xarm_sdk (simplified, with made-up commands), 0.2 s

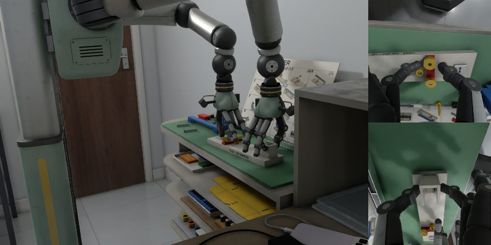R 530 -183 850, -1 0 -100, -96 -29 1, 30, tips 0 -24 144, 23 78 145, 0 24 146, -23 78 145. L 455 -10 845, -2 -2 -100, -14 99 -2, 29, tips 0 24 145, 23 -102 129, 0 -23 147, -23 -101 131. Base. Camera 30 -1125 1203, 24 94 -25, 96 -26 -6
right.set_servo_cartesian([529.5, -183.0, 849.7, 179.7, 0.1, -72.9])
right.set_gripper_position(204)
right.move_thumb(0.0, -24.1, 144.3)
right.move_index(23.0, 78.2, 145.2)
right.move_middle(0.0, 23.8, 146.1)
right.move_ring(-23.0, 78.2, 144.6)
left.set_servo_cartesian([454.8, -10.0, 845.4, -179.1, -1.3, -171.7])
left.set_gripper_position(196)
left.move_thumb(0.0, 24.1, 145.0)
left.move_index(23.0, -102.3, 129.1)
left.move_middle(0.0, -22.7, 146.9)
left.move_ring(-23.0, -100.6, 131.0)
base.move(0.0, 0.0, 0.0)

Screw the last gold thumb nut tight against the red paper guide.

right.set_servo_cartesian([529.4, -183.1, 849.6, 179.7, 0.0, -72.8])
right.set_gripper_position(102)
right.move_thumb(0.0, -11.8, 140.3)
right.move_index(23.0, 77.8, 145.3)
right.move_middle(0.0, 4.0, 139.2)
right.move_ring(-23.0, 77.8, 144.7)
left.set_servo_cartesian([453.8, -9.4, 842.3, -179.7, -1.6, -157.5])
left.set_gripper_position(195)
left.move_thumb(0.0, 24.7, 144.9)
left.move_index(23.0, -102.4, 128.9)
left.move_middle(0.0, -22.4, 146.8)
left.move_ring(-23.0, -102.9, 128.8)
